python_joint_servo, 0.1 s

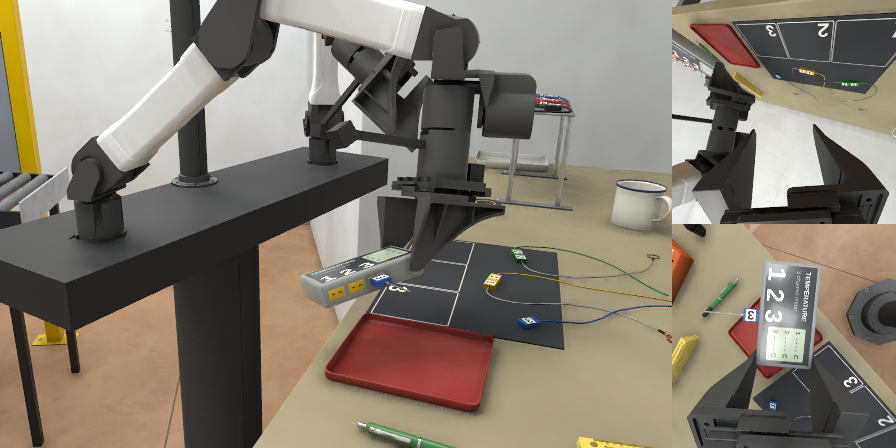R joints 16 50 53 77 106 -36, 503 -247 103, 9 -27 -96, -78 58 -23, 66. L joints 50 2 117 5 118 45, 390 -16 193, 82 -27 -50, 5 91 -40, 75. Camera 747 -813 343, -48 82 -32, 86 51 2
right.servo_j([0.284, 0.865, 0.928, 1.339, 1.857, -0.633])
right.gripper.move(0.066)
left.servo_j([0.877, 0.042, 2.045, 0.083, 2.053, 0.788])
left.gripper.move(0.075)

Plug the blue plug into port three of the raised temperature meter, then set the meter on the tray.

right.servo_j([0.302, 0.849, 0.985, 1.322, 1.873, -0.821])
right.gripper.move(0.056)
